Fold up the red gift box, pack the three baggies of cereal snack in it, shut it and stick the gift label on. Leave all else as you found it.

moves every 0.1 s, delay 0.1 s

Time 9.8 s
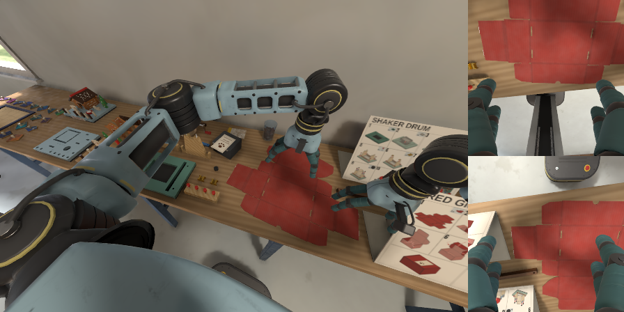C550 R586604290499600500409499542112t519434631i519566631m481566631r481434631e620556225 L543593324500600500591500458112t519566631i519434631m481434631r481566631e464549328 E525550

B496472494
B498480496
B499488498
hold
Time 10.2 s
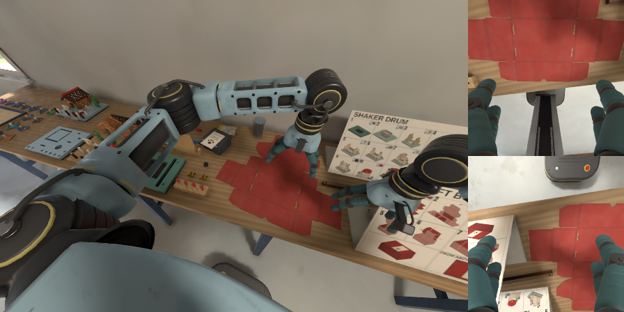C550 R586604290499600500409499542112t519434631i519566631m481566631r481434631e621556224 L543593324499600500591501458112t519566631i519434631m481434631r481566631e465549327 E525550

hold
hold
hold
hold
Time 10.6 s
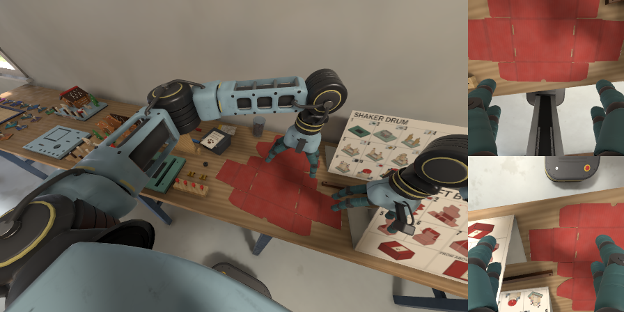C550 R586603290500600500409500542112t519434631i519566631m481566631r481434631e623556223 L543593323500600500591500458112t519566631i519434631m481434631r481566631e468549326 E525550

hold
hold
hold
hold
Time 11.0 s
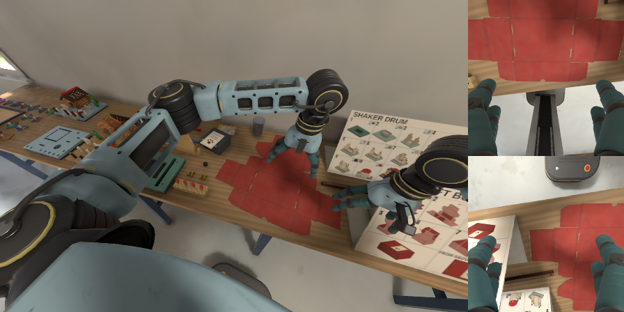C550 R586604290500600500409499542112t519434631i519566631m481566631r481434631e623556223 L543593324500600500591500458112t519566631i519434631m481434631r481566631e467549326 E525550

E495501
E476505
E446511
E417517
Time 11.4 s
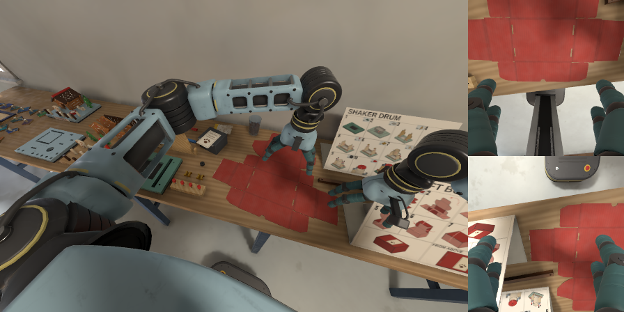C551 R583603294500600500407500537112t519434631i519566631m481566631r481434631e623556229 L538593326500600500593500463112t519566631i519434631m481434631r481566631e463549324 E522551

E402520
E408518
E435513
hold
